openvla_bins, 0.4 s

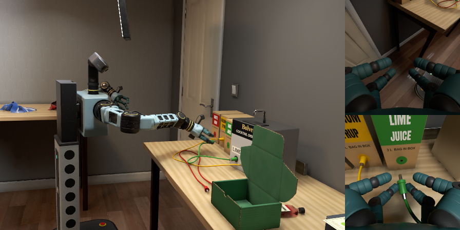R 216 130 1833, 85 48 23, 16 19 -97, 32, tips 19 -24 109, 19 24 109, -19 13 132, -19 -14 131. L -330 -61 2394, 72 65 -24, -44 15 -89, 34, tips 19 25 110, 19 -25 109, -19 -21 131, -19 21 131. Base. Camera 546, 4 -98 -18

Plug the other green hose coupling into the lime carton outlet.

139 139 131 128 131 128 74 128 128 128 128 128 128 128 128 128 128 128 128 128 128 128 128 128 128 76 128 128 128 128 128 128 128 128 128 128 128 128 128 128 128
